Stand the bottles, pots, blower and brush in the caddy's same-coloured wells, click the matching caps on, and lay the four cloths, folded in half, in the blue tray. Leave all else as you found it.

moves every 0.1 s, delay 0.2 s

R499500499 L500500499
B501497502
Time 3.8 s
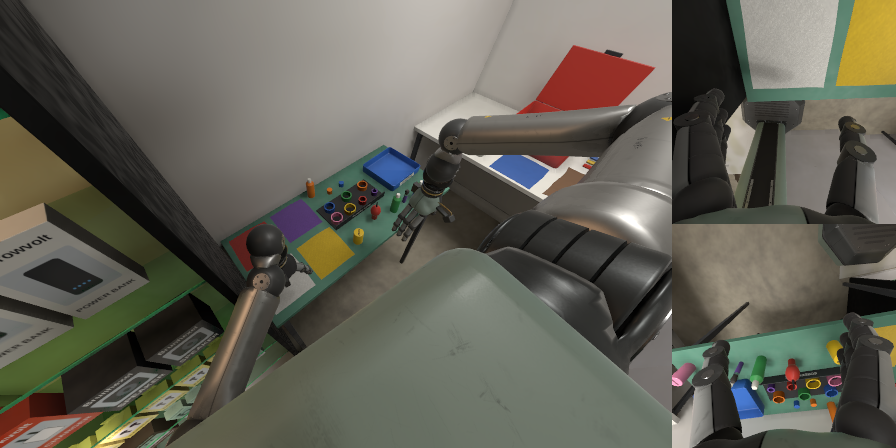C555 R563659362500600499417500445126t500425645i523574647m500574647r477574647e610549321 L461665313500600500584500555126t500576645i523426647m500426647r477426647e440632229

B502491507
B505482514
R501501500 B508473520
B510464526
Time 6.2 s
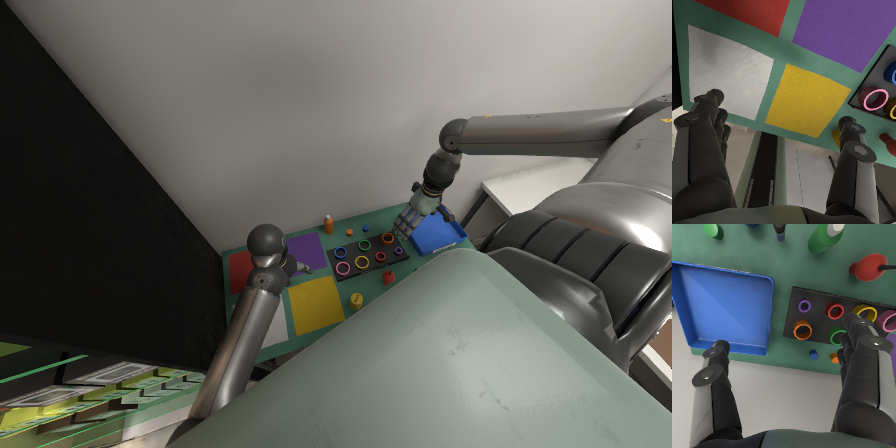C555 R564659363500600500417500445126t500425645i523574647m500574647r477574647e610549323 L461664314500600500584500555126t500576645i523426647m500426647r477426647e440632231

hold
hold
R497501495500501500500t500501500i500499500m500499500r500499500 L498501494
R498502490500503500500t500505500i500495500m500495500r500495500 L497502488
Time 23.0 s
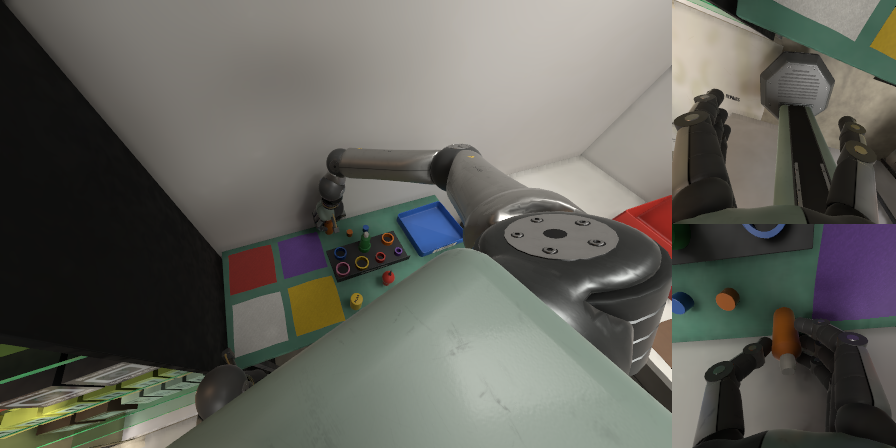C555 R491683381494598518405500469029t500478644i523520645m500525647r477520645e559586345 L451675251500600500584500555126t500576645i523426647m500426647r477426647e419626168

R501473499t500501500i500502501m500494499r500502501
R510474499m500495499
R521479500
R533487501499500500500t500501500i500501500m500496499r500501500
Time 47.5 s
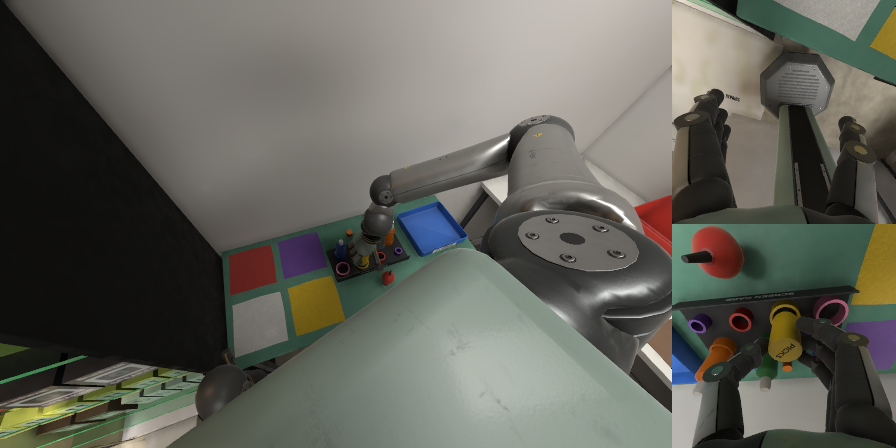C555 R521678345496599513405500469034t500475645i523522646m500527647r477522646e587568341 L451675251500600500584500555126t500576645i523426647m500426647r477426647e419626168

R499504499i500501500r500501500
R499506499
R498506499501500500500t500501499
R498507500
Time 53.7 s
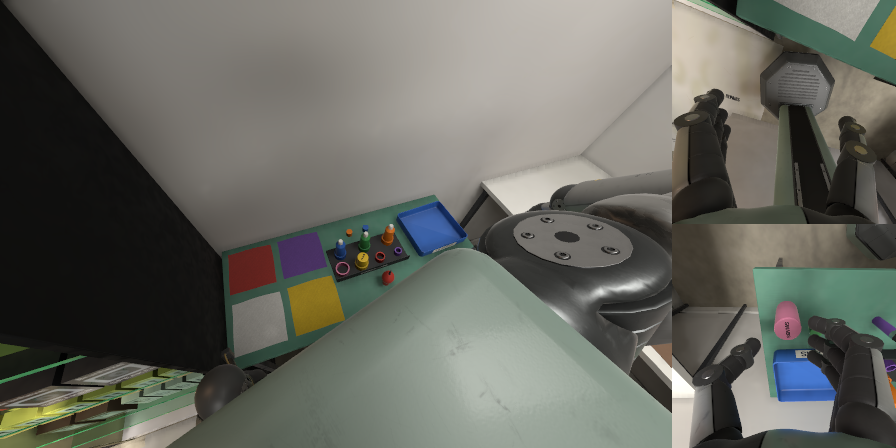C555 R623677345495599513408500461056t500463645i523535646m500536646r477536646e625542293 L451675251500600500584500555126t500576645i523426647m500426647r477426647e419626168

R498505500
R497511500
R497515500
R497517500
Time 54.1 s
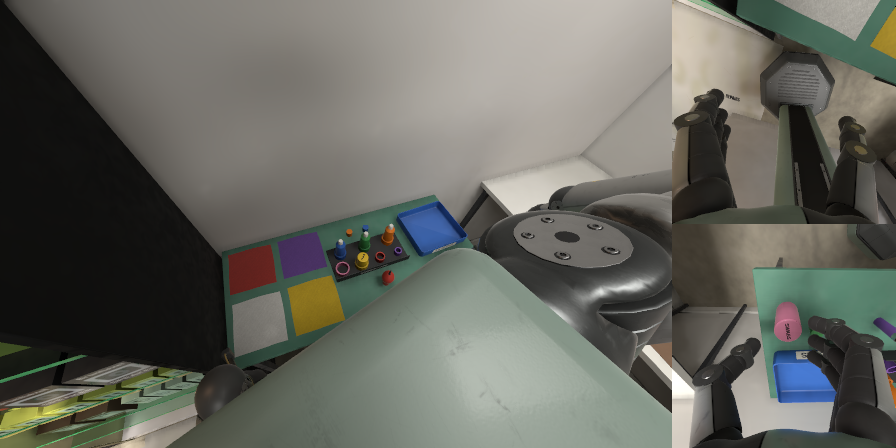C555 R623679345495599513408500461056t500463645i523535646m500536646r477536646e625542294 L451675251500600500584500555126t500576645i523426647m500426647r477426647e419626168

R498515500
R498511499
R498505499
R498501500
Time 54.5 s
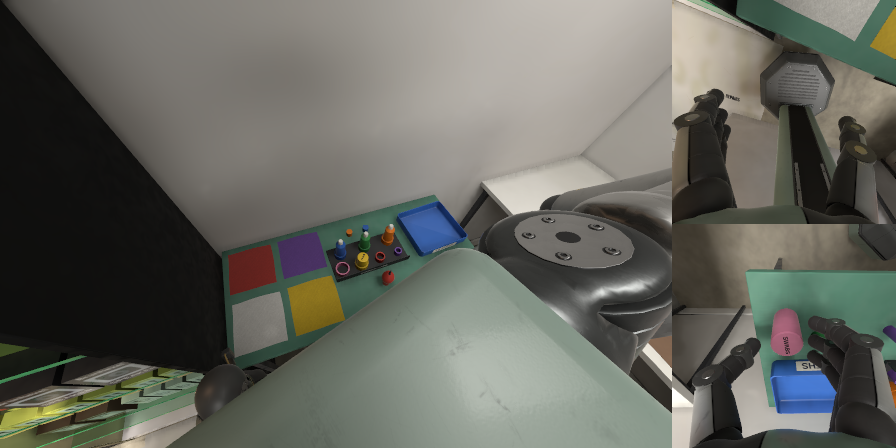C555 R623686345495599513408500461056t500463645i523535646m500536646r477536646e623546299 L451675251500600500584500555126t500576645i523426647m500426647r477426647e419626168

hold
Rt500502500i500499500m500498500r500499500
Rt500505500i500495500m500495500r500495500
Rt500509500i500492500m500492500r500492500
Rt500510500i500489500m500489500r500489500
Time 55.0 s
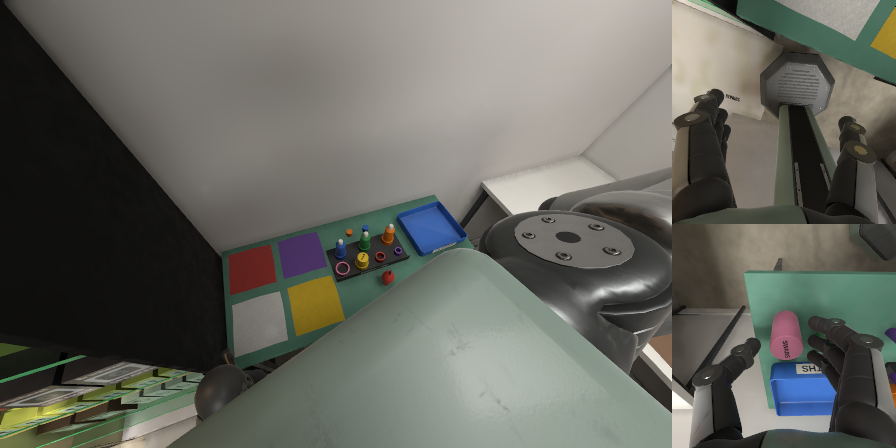C555 R623687345495599513408500461054t500463645i523535646m500535646r477535646e623547301 L451675251500600500584500555126t500576645i523426647m500426647r477426647e419626168

Rt500504499i500499500m500498500r500499500
Rt500501500i500500501m500499500r500500501
Rt500503500i500499500m500498500r500499500
Rt500502500i500499500m500499500r500499500
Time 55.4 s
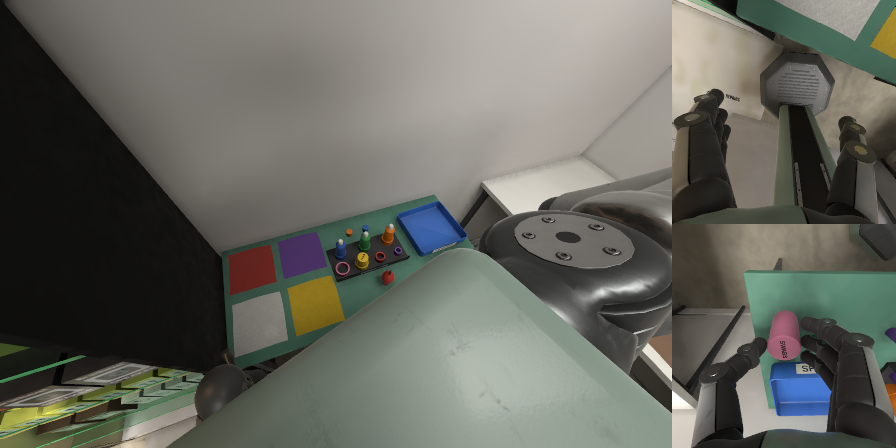C555 R623687345495599513408500461039t500471645i523528646m500528646r477528646e623547301 L451675251500600500584500555126t500576645i523426647m500426647r477426647e419626168

Rt500506498i500496499m500497499r500496499
Rt500510497i500494499m500495499r500494499
Rt500511497m500494499
Rt500509498m500493499
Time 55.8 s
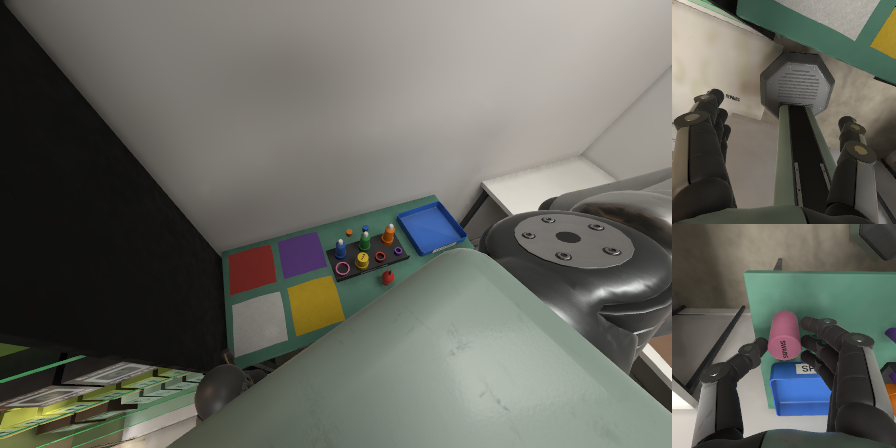C555 R623687345495599513408500461037t500473645i523527646m500527646r477527646e623547301 L451675251500600500584500555126t500576645i523426647m500426647r477426647e419626168

Ri500497499m500491498r500497499
Ri500497500m500489498r500497500
Rt500505499i500498500m500491498r500498500
R499498500t500503500i500500501m500492499r500500501
R498493500t500502500i500502500m500493499r500502500
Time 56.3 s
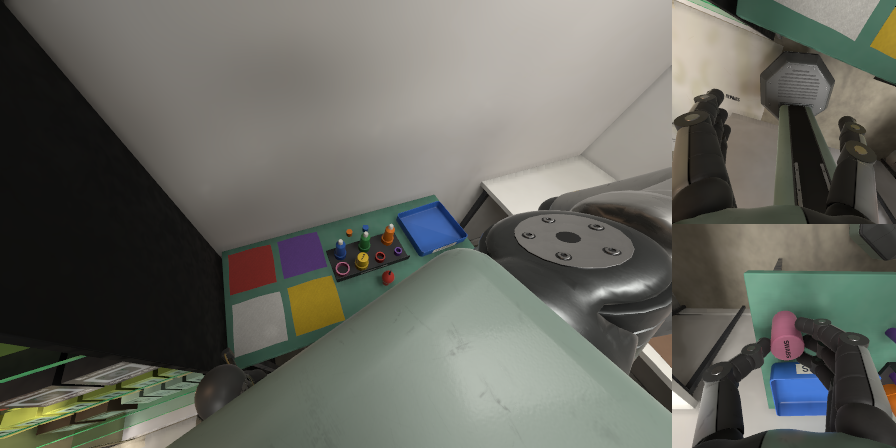C555 R623687345495599513408500461033t500477644i523521645m500528647r477521645e623547301 L451675251500600500584500555126t500576645i523426647m500426647r477426647e419626168

R498487499t500501500m500494499
R497479499t500501500i500502500m500495499r500502500
R496473499t500501500i500502501r500502501
R495467499t500501500
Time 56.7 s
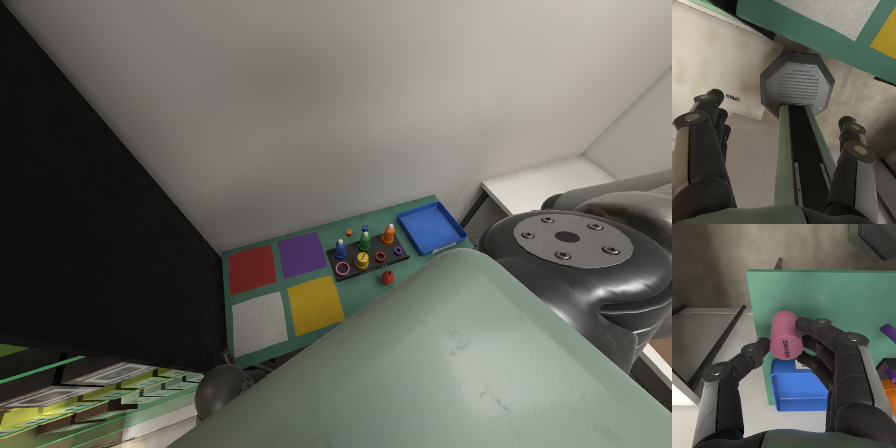C555 R622683344495599513408500461034t500476645i523522646m500528647r477522646e623545298 L451675251500600500584500555126t500576645i523426647m500426647r477426647e419626168

R492464499t500501500m500496499
R483468498t500501500i500501500r500501500
R473474497500502500500e502492486
R464483496500503500500t500501500e502498490
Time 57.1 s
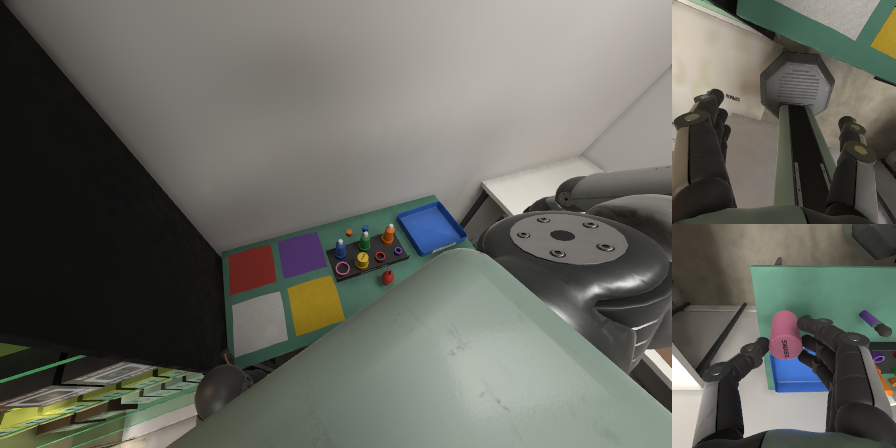C555 R620669344495599513408501461035t500475645i523524647m500527647r477524647e625538290 L451675251500600500584500555126t500576645i523426647m500426647r477426647e419626168

R456490496500503500500
R453495495499502500500
R452496494499502501500t500501499
R452496495500503501500
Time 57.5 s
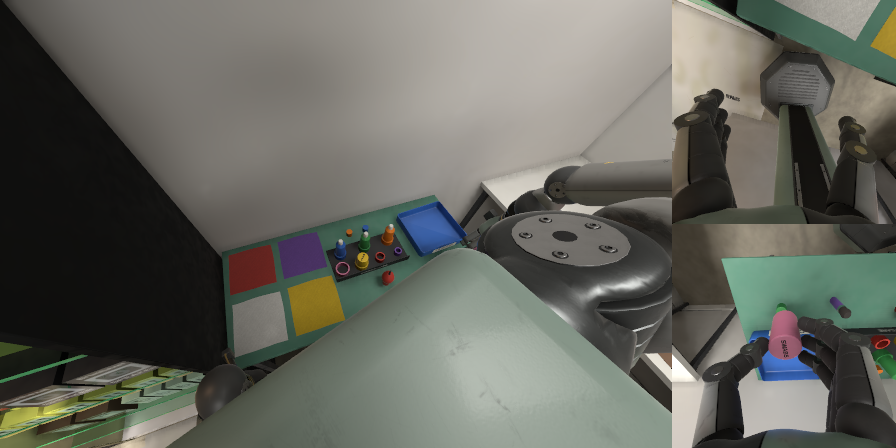C555 R604662342496599514407501464035t500474645i523524646m500527647r477524646e626535285 L451675251499600500584500555126t500576645i523426647m500426647r477426647e419626168

R453497495500503500500
R453497495500503500500t500503499m500496499e497512516
R453496494500503500500t500506499i500498500m500495499r500498500
R452496495500502500500t500507498i500497499m500494498r500497499
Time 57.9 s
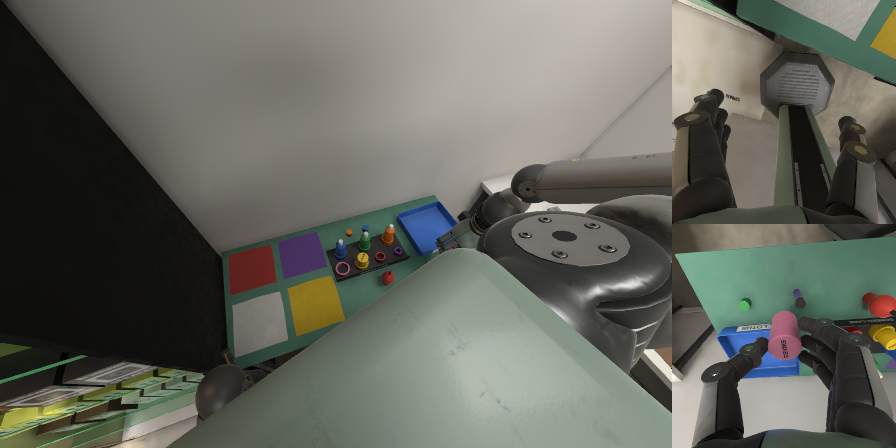C555 R584661339496599513405500468035t500474645i523524646m500527647r477524646e625537291 L451675251500600500584500555126t500576645i523426647m500426647r477426647e419626168

R452496494499502500500t500507498
R452497495499503500500t500505499m500494499
R452498496500503500500t500504499m500494499
R453498497500503500500t500503499i500501500r500501500
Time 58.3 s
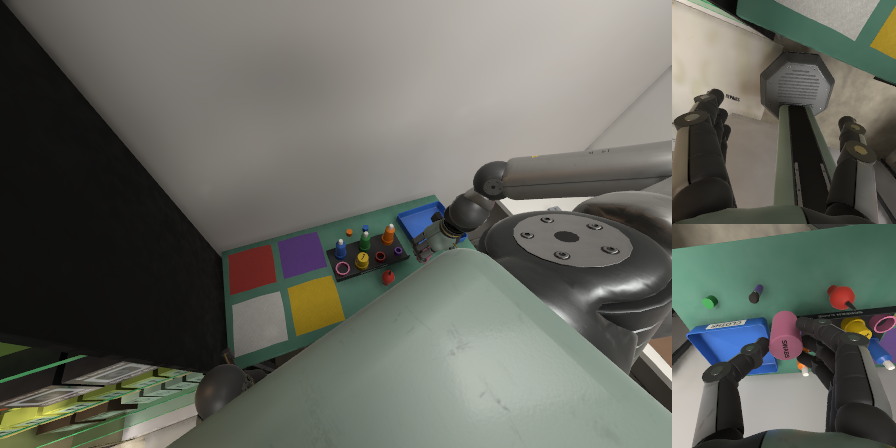C555 R567659337496599513404500471034t500476644i523522646m500527647r477522646e622543302 L451675251500600500584500555126t500576645i523426647m500426647r477426647e419626168

R452499498500503500500t500502500m500494499
R452500498499503500500m500495499
R452501499499503500500t500502500m500494499
R452502502500504500500e459518538
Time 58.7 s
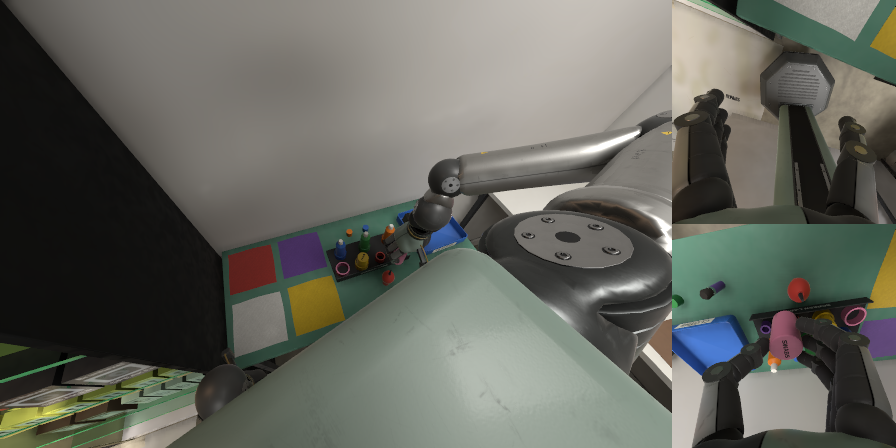C555 R544658336497599514403500476034t500475645i523522646m500527647r477522646e613553319 L451675251499600500584500555126t500576645i523426647m500426647r477426647e419626168

R452503502500504500500m500495499e455517535
R452503502500503500500m500496499e454517530
R453505502500503500500t500502500i500501501r500501501e454515526
R457505503500503500500e455507522
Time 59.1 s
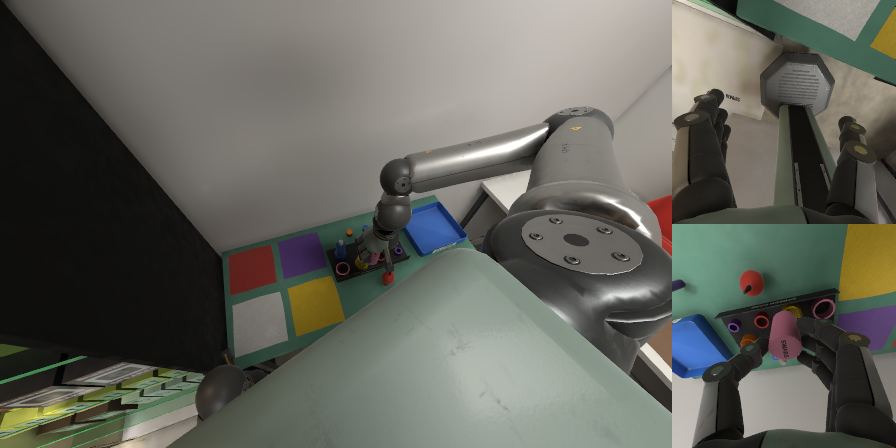C555 R524660336497599514402500481034t500475645i523522646m500527647r477522646e594562336 L451675251499600500584500555126t500576645i523426647m500426647r477426647e419626168

R464506502500503500500e461498518
R473510502500502500500t500502499e469497512
R482515502e482501506
R491519501500501500500m500497500
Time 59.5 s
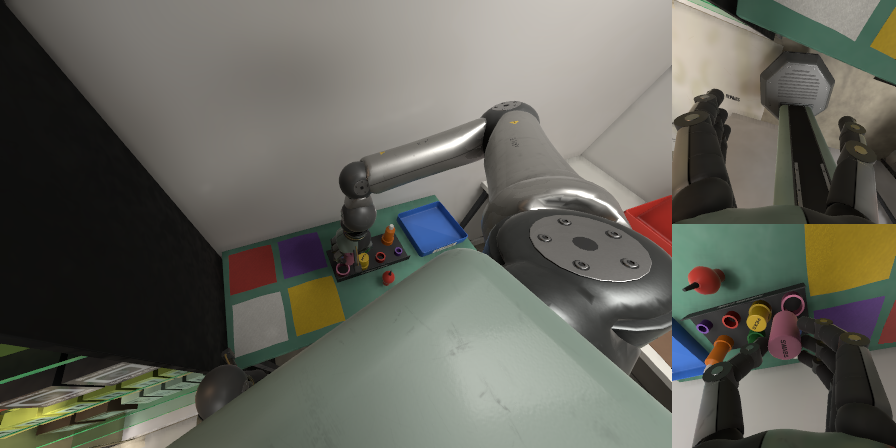C555 R507662337498599514401500485035t500474645i523524647m500526647r477524647e574566347 L452675251500600500584500555126t500576645i523426647m500426647r477426647e419626168

R496522501t500501500i500501500r500501500
R498522501
R499521501
R499517501
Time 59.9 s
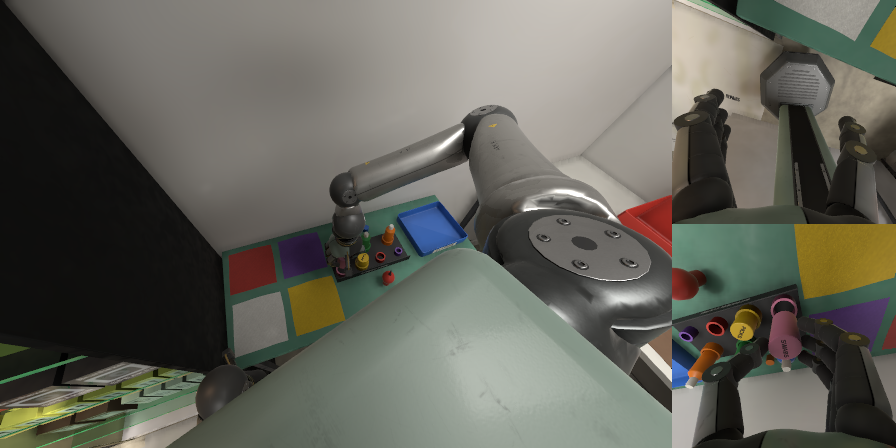C555 R504671338499599514401501487035t500474645i523524647m500527647r477524647e567568349 L452675251499600500584500555126t500576645i523426647m500426647r477426647e419626168

R498513501
R498507500e505506497
R499502500e506504497
hold
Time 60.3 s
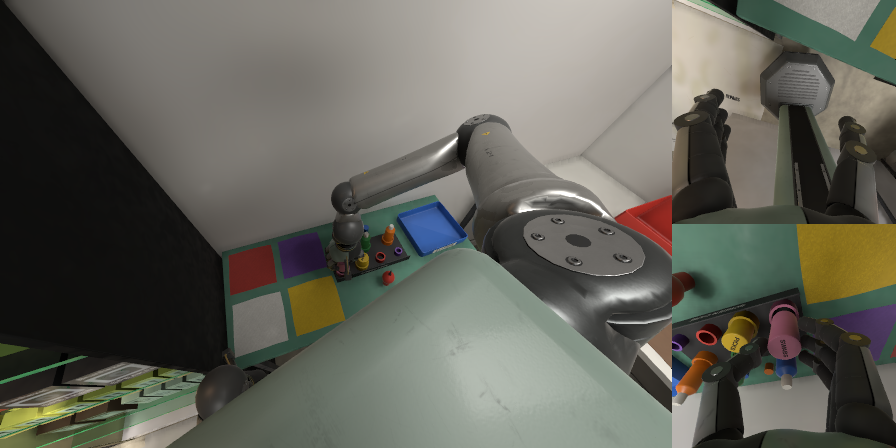C555 R504677338499599514401500486035t500473645i523524647m500526647r477524647e566572348 L452675251500600500584500555126t500576645i523426647m500426647r477426647e419626168

hold
R498502501499500499500
R498505502498500498500
R498507502
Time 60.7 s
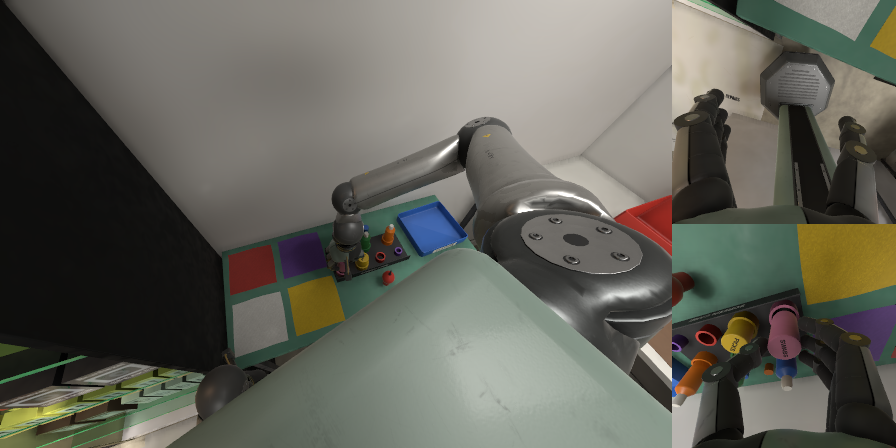C555 R504677338498599514401500486035t500473645i523524647m500526647r477524647e567573348 L452675251500600500584500555126t500576645i523426647m500426647r477426647e419626168

R499509500
R499510500
R499510500
R499509500
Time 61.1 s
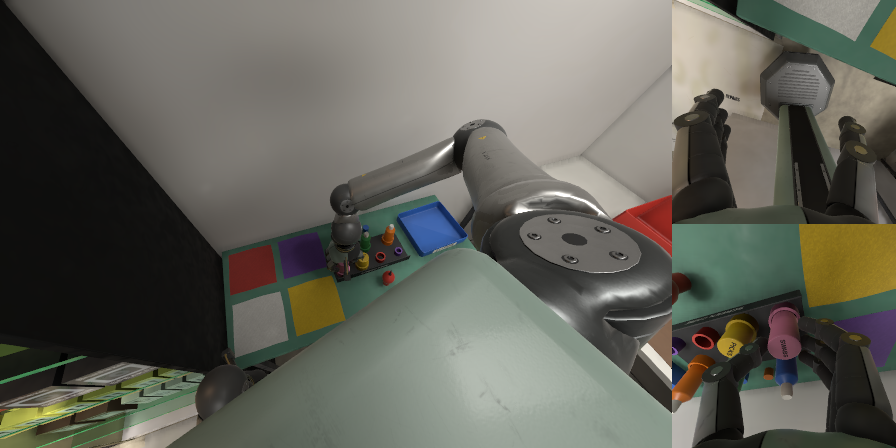C555 R504681339500599512401502486035t500473645i523524647m500526647r477524647e566574348 L452675251500600500584500555126t500576645i523426647m500426647r477426647e419626168

R499508500
R499505500
hold
hold
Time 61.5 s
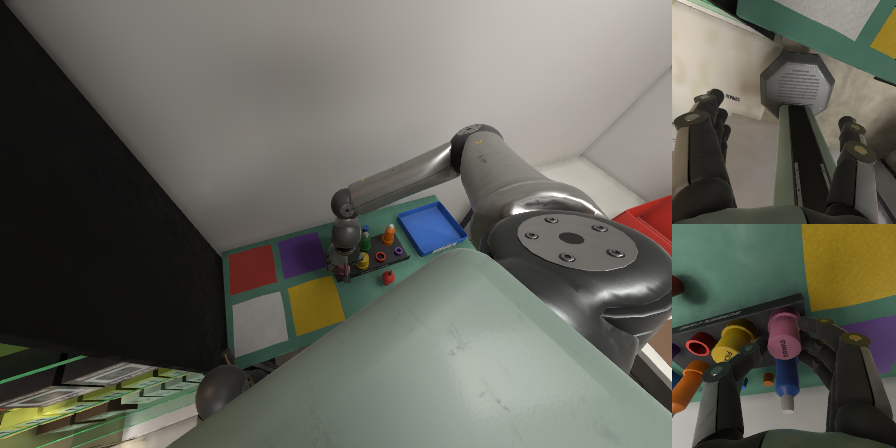C555 R504684339500599512401502486035t500473645i523524647m500526647r477524647e565576347 L452675251500600500584500555126t500576645i523426647m500426647r477426647e419626168

Rm500498500
Rt500501500m500499500
Rt500499500m500501500
Ri500501500r500501500
Rt500498500i500502500m500501500r500502500
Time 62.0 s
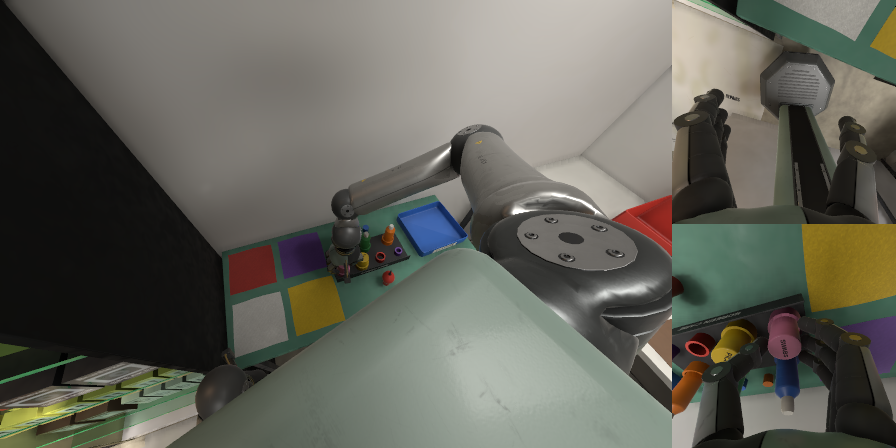C555 R504685339500599512401502486035t500473645i523524647m500527647r477524647e565577347 L452675251500600500584500555126t500576645i523426647m500426647r477426647e419626168

Rt500498500m500501500
Rt500496500i500504500m500503500r500504500
Rt500494500i500507500m500506500r500507500
Rt500494499m500505499
hold
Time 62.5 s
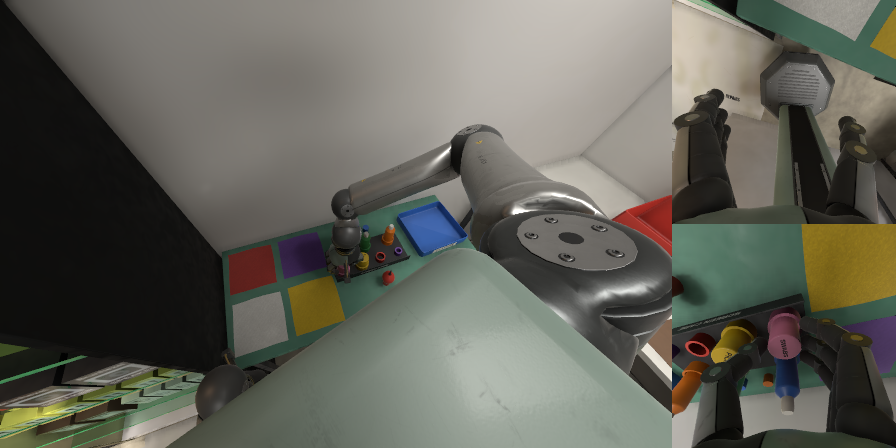C555 R504684339500599512401502486038t500472646i523526647m500528647r477526647e565577347 L452675251500600500584500555126t500576645i523426647m500426647r477426647e419626168

hold
Rt500499500
hold
hold
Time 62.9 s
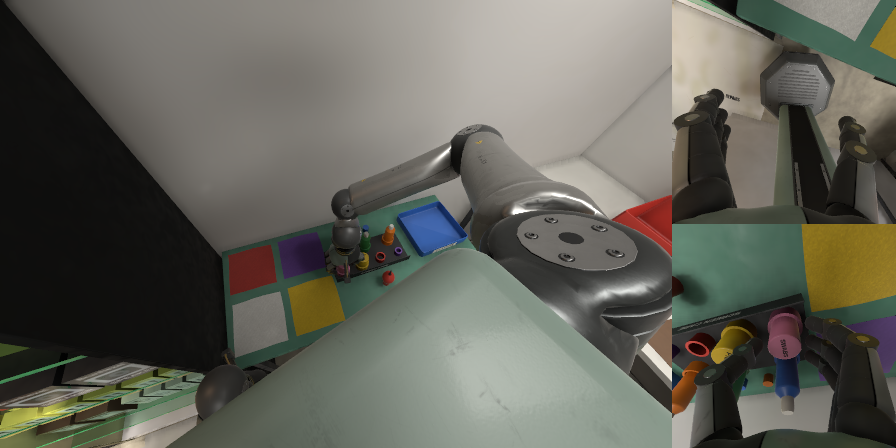C555 R504684339500599512401502486049t500466645i523532647m500533647r477532647e565577347 L452675251500600500584500555126t500576645i523426647m500426647r477426647e419626168

R498494500
R498486500t500498500i500502500m500502500r500502500
R499478500t500496500i500504500m500504500r500504500
R500472499i500504500r500504500
R504467496499499500500
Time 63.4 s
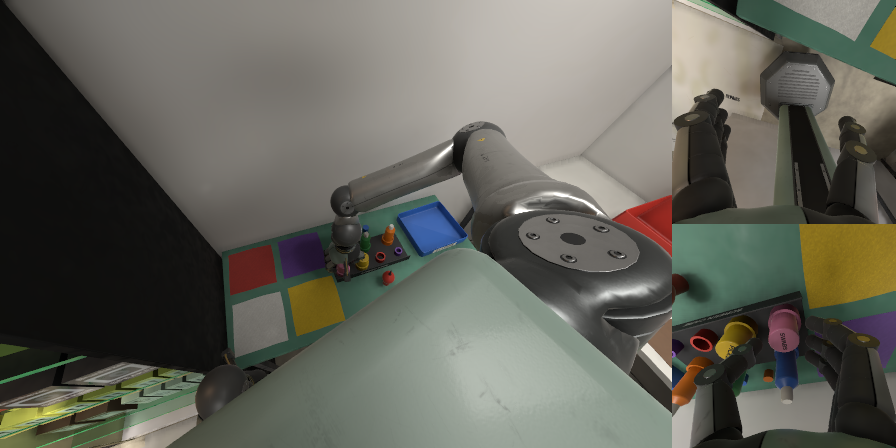C555 R504681339500599512401502486050t500465645i523533647m500533647r477533647e566575348 L452675251500600500584500555126t500576645i523426647m500426647r477426647e419626168

R512468494499498501500
R527479492499496504500
R540493490498494505500
R547500490498493506500
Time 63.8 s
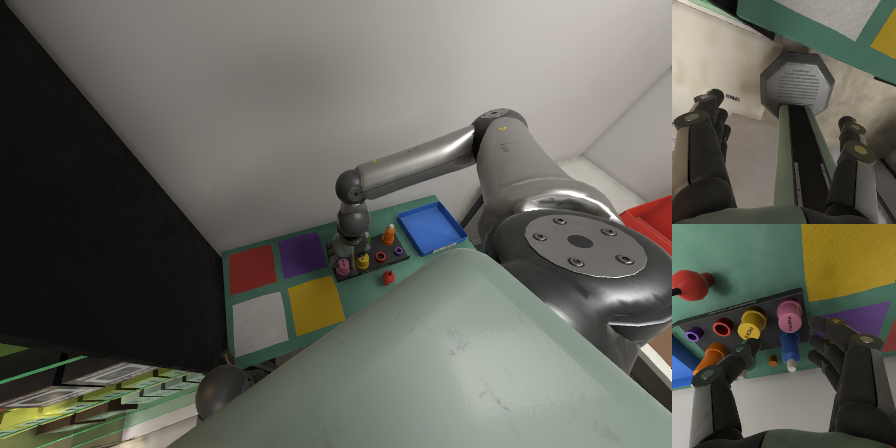C555 R507668337499599512401500485057t500462645i523536647m500537646r477536647e571569348 L452675251500600500584500555126t500576645i523426647m500426647r477426647e419626168

R546500491498493506500
R545500491498493506500
R541501492498494506500
R532505493498495505500
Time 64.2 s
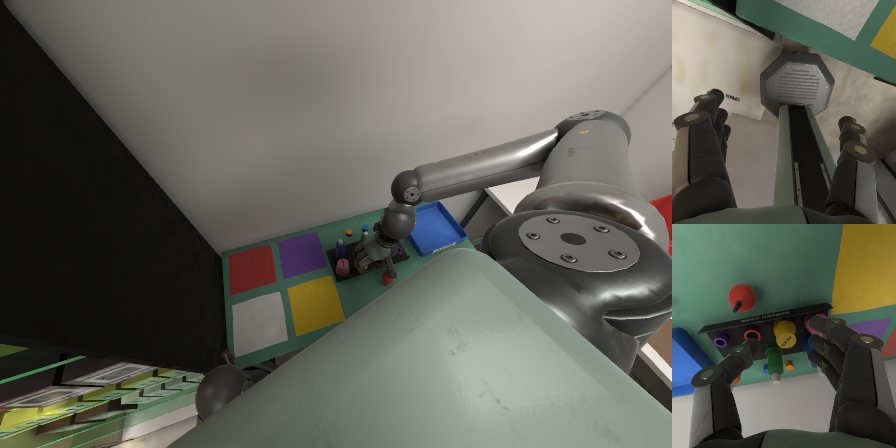C555 R528666332488599508404490474057t500462645i523536647m500537646r477536647e598562333 L451675251500600500584500555126t500576645i523426647m500426647r477426647e419626168

R523511495499496503500
R512518497
R503522499500499501500
R499520500
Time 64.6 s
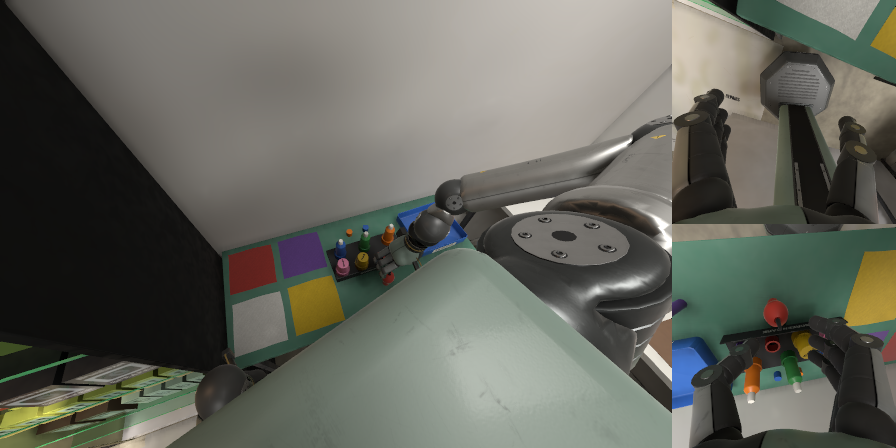C555 R541669330481598505407484468057t500462645i523536647m500537646r477536647e613554318 L451675251500600500584500555126t500576645i523426647m500426647r477426647e419626169

R498515499
R498507499
hold
R499500500
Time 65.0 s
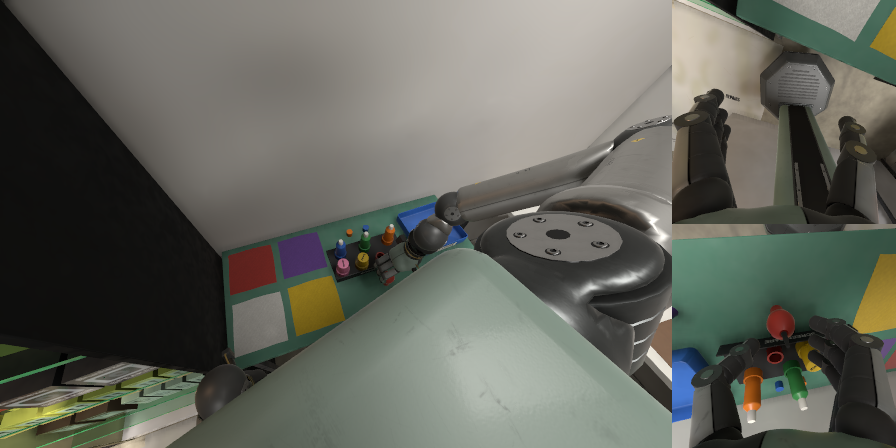C555 R541677329480598505407483468057t500462645i523536647m500537646r477536647e612556320 L451675251500600500584500555126t500576645i523426647m500426647r477426647e419626168

hold
R499501500
R498506501
R498512500
R499518500
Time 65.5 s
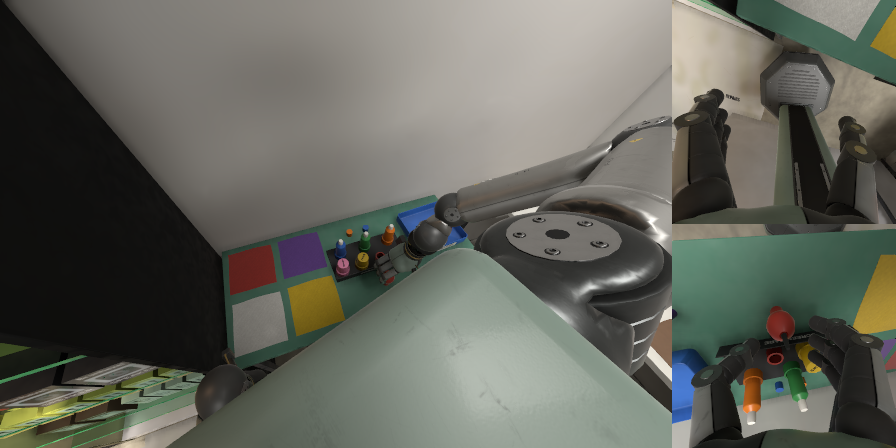C555 R542677329480598505407483468057t500462645i523536647m500537646r477536647e612556320 L451675251500600500584500555126t500576645i523426647m500426647r477426647e419626168

R499520500
R498517500
R498513500
R499507500
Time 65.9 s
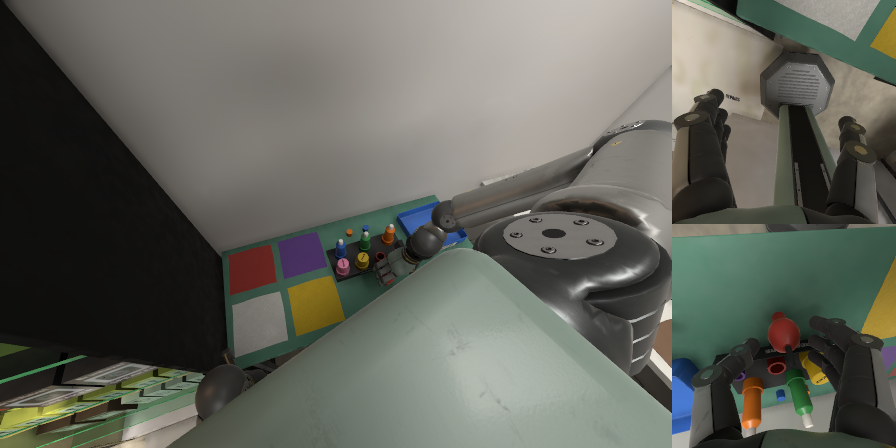C555 R542683329480598505407483468057t500462645i523536647m500537646r477536647e609560323 L451675251500600500584500555126t500576645i523426647m500426647r477426647e419626168

hold
hold
Rt500502500i500498500m500498500r500498500
Rt500505500i500495500m500495500r500495500
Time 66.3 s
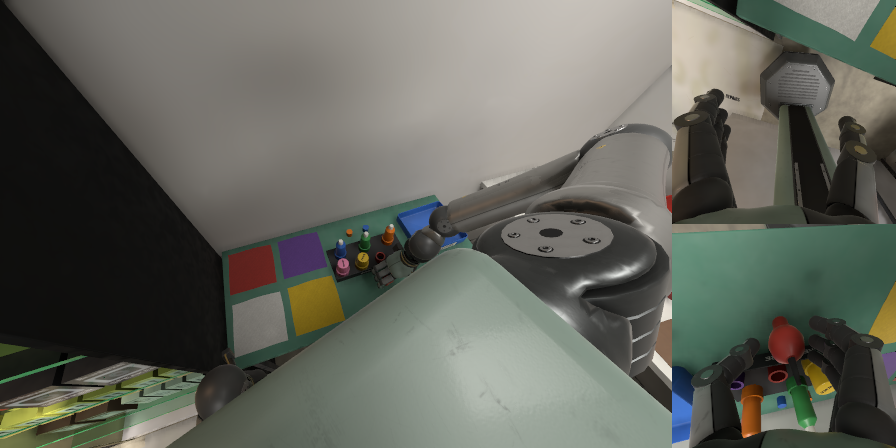C555 R541688329480598505407483468057t500462645i523536647m500537646r477536647e607562324 L451675251500600500584500555126t500576645i523426647m500426647r477426647e419626168

Rt500509500i500491500m500491500r500491500
Rt500505500i500495500m500495500r500495500
Rt500505500i500495500m500495500r500495500
Rt500501500i500499500m500499500r500499500
Rt500504499i500497499m500498499r500497499
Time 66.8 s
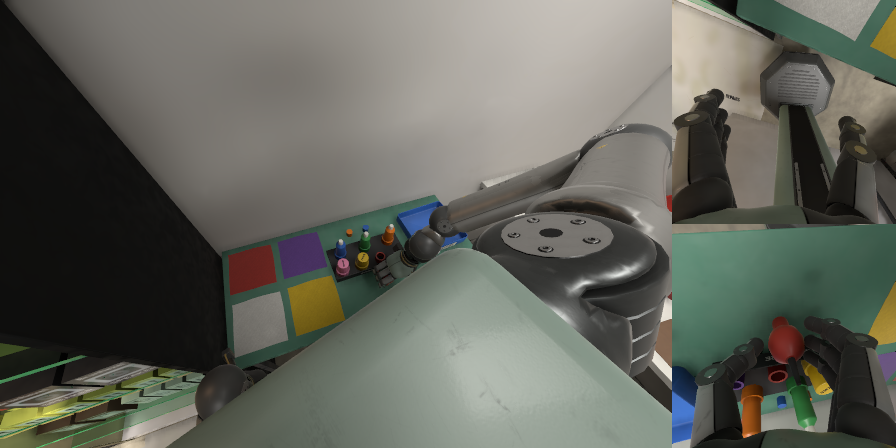C555 R541688329480598505407483468047t500467645i523531647m500531647r477531647e607562324 L451675251500600500584500555126t500576645i523426647m500426647r477426647e419626168

Rt500502500i500498500m500499500r500498500
Rt500501500i500499500r500499500
Rt500504499i500498500m500498500r500498500
Rt500501500i500499500m500499500r500499500
hold
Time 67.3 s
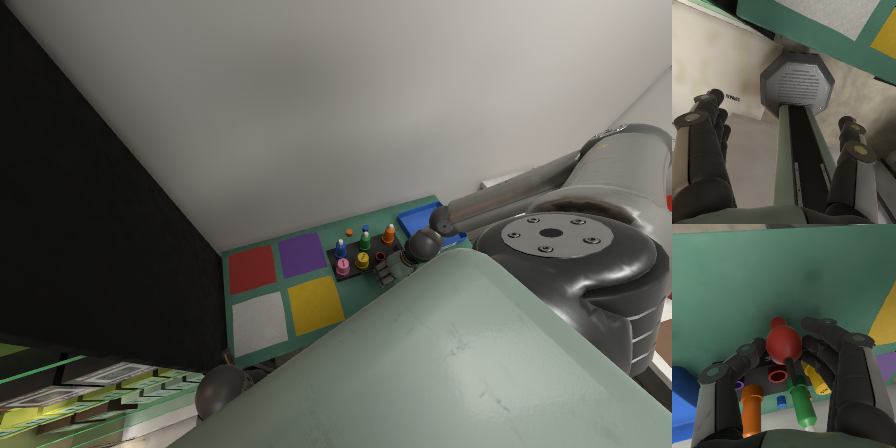C555 R541688329480598505407483468041t500470645i523528647m500529646r477528647e607562324 L451675251500600500584500555126t500576645i523426647m500426647r477426647e419626168

Rt500504500i500498500m500498500r500498500
Rt500507498i500497499m500496499r500497499
Rt500508498i500496499r500496499
Rt500508498i500496499m500494499r500496499
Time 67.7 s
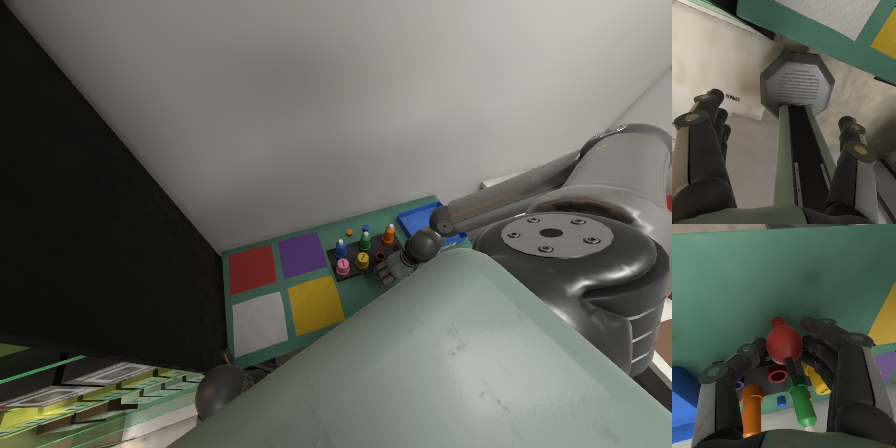C555 R541688329480598505407483468039t500472645i523526647m500528647r477526647e607562324 L451675251500600500584500555126t500576645i523426647m500426647r477426647e419626168

Rt500505499
Ri500499500m500494499r500499500
Rt500502500m500495499
R498499500t500500501i500502501m500496500r500502501
R498495500
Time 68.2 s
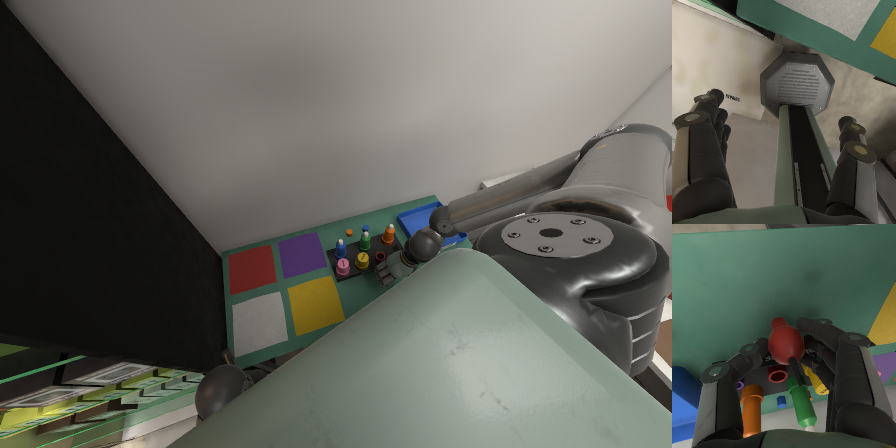C555 R541688329480598505407483468037t500474644i523522646m500529647r477522646e607562324 L451675251500600500584500555126t500576645i523426647m500426647r477426647e419626168

R499489500t500500501
R499483500t500500499m500497499
R498478502t500501499i500501500r500501500
R497476507
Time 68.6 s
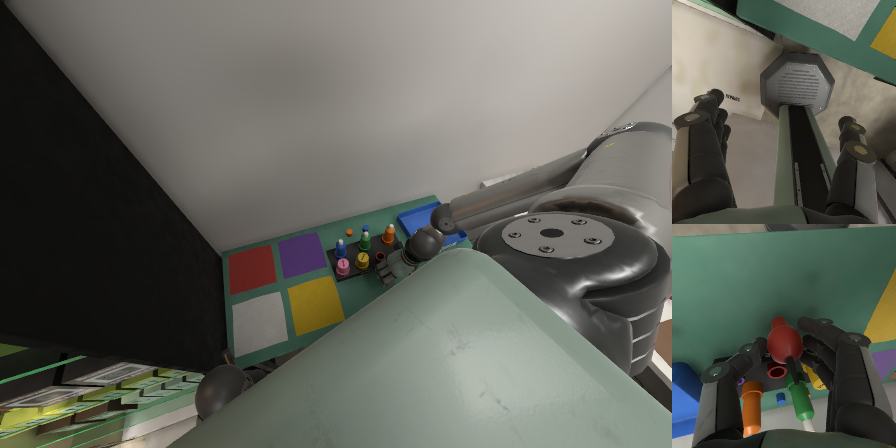C555 R541684328480598505407483468038t500472645i523524646m500528647r477524646e608560323 L451675251500600500584500555126t500576645i523426647m500426647r477426647e419626168

R497479513t500501500
R495487524500500501500
R494495533t500502500
R493499536500500501500
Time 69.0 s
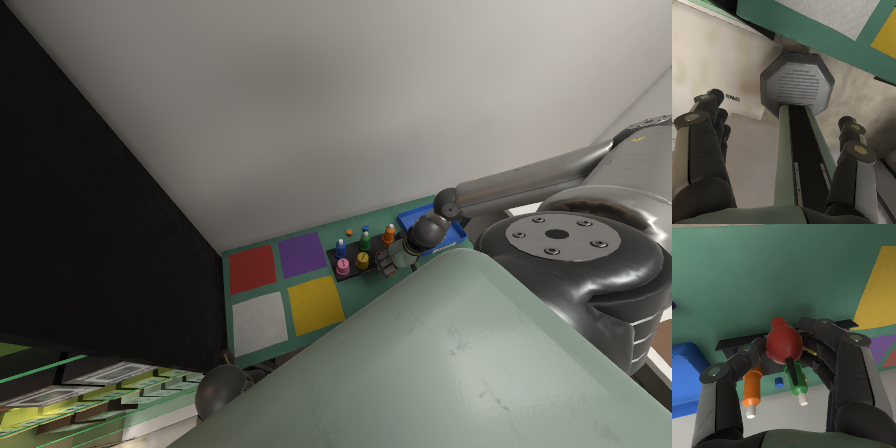C555 R541675332480598505407482468039t500472645i523525646m500528647r477525646e611556321 L451675251500600500584500555126t500576645i523426647m500426647r477426647e419626168

R493501532500500501500
R494503526
R496506517m500498500
R497509509501500500500t500501500
